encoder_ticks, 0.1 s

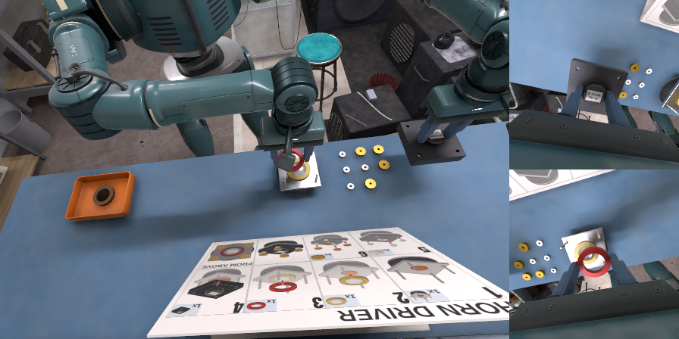R joints 97 0 -95 72 -82 88 -87, 470 69 110, 0 -1 -100, -36 -93 1, 57. L joints 88 44 -77 65 84 -100 0, 571 343 130, -1 0 -100, -35 -94 0, 41. Torso joints 379. Base. Camera 705 -56 587, -45 8 -89, 41 90 -13
3151,2044,966,2865,1116,3050,1054,57,3050,2544,1167,2789,3002,910,2053,41,379,0,0,2048

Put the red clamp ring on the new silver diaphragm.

3134,2006,958,2815,1103,3036,1041,47,3051,2543,1168,2789,3003,909,2053,25,379,0,0,2048
